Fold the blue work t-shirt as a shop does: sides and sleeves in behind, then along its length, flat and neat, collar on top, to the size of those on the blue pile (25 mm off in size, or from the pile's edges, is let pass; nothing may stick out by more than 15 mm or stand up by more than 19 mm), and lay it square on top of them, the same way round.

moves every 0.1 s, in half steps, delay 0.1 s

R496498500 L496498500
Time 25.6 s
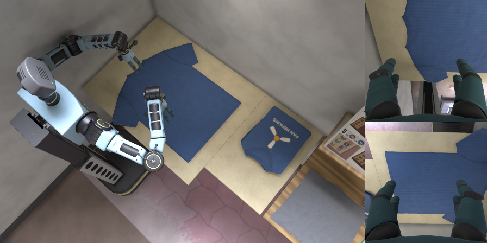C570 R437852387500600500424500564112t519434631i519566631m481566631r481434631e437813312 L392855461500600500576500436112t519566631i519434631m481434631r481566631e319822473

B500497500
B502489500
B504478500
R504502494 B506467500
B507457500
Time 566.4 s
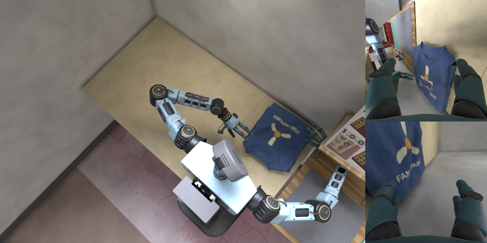C570 R632887362441530575481405524112t519434631i519566631m481566631r481434631e618861262 L543882360560561448453579540112t519566631i519434631m481434631r481566631e435838401

R475496444498494498500e501488448
R477498444498492498500e502484452
R477502444498492498500
R479502444498492498500
R477502442496492498500
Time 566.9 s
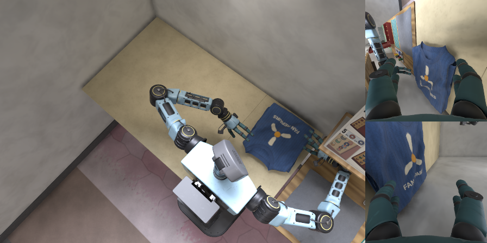C570 R628887351439532572479405524112t519434631i519566631m481566631r481434631e618859250 L543882360560561448453579540112t519566631i519434631m481434631r481566631e435838401

R477502442496490496500
R477504440496490496500
R477504442496490496500
R477504442494492496500
R475504442494492496500
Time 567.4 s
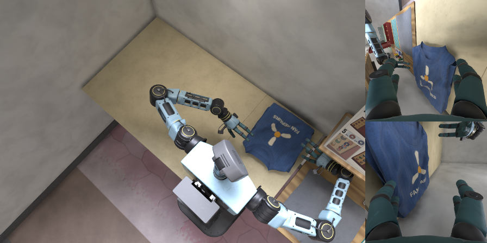C570 R624887340436535568475406525112t519434631i519566631m481566631r481434631e617855241 L543882360560561448453579540112t519566631i519434631m481434631r481566631e435839402

R473502444494492494500
R473504444494492494500
R471502448494492494500
R470502450494494494500
R468502452494494494500
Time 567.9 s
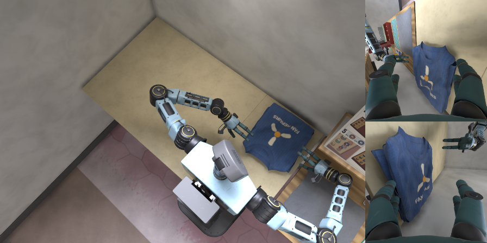C570 R619888329434541563471409528112t519434631i519566631m481566631r481434631e615850232 L543882360560561448453579540112t519566631i519434631m481434631r481566631e435839402

R468502452492494492500
R466504454492494490500
R466504454492494490500
R466504456492496490500
R464504458490496490500
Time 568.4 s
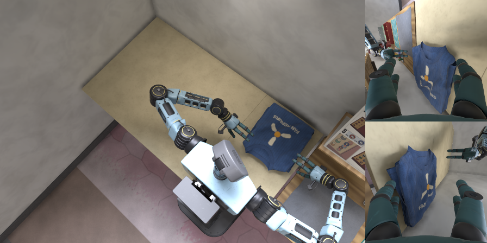C570 R613890320435548559464412532112t519434631i519566631m481566631r481434631e613842225 L543882360560561448453579540112t519566631i519434631m481434631r481566631e435839402

R464502458490496488500
R464502462490496490500
R474502472492496492500
hold
hold
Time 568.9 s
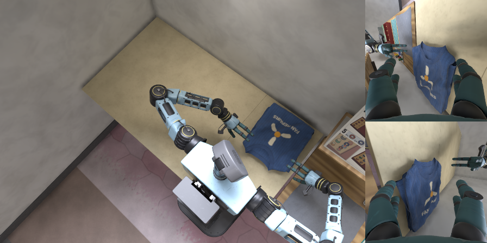C570 R607890313437555554458417536112t519434631i519566631m481566631r481434631e610832220 L543882360560561448453579540112t519566631i519434631m481434631r481566631e435839402

hold
hold
hold
R504504502504502504500
R512512506508504510500
R516518510512506514500
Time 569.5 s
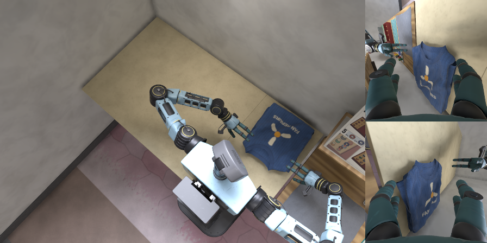C570 R607891313437555554458416536112t519434631i519566631m481566631r481434631e610831219 L543882360560562448453579540112t519566631i519434631m481434631r481566631e435839402

R518520512514508514500
R516520512514508514500
R514520510514508514500
R512518510512506512500
R512518510512506512500
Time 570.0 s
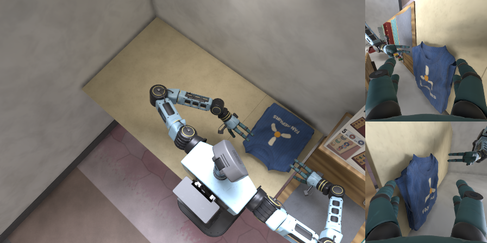C570 R611895315434543562469410530112t519434631i519566631m481566631r481434631e611837221 L543882360560562449453579540112t519566631i519434631m481434631r481566631e435839402

R510516510510506510500
R508516510510506510500
R506514508510506510500
R504514508510504510500
R504512508510504510500
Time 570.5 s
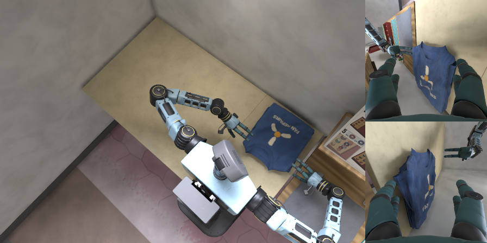C570 R613898317434533567477406524112t519434631i519566631m481566631r481434631e612843224 L543882360560562448453579540112t519566631i519434631m481434631r481566631e435839402

R502512508508504508500
R500510510508504508500
R498510508508504506500e502514510
R494508510508504506500
R492508510506504506500
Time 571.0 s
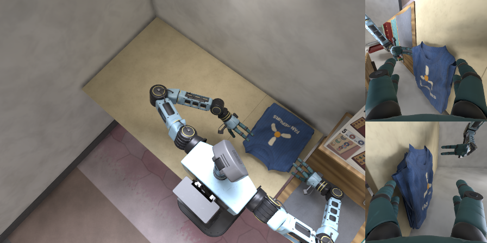C570 R613900319434525570483403519112t519434631i519566631m481566631r481434631e612848225 L543882360560562448453579540112t519566631i519434631m481434631r481566631e435839402

R490506510
R488502510
R486500510
R484500510
R484500510
